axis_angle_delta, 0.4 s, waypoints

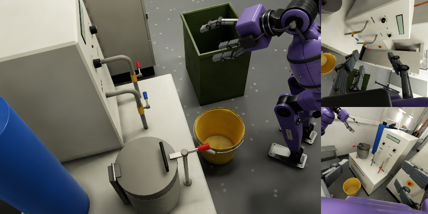R 558 -119 1166, 4 95 -31, 100 -3 5, 128. L 333 480 1101, 83 7 -55, 54 8 84, 78. Camera 39 1101 1701, 40 -45 -80, -83 -54 -12

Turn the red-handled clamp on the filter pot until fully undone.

right position: 0.0 0.0 0.0
left position: 0.0 0.0 0.0; rotation: 0.84 0.06 -0.54 49.9
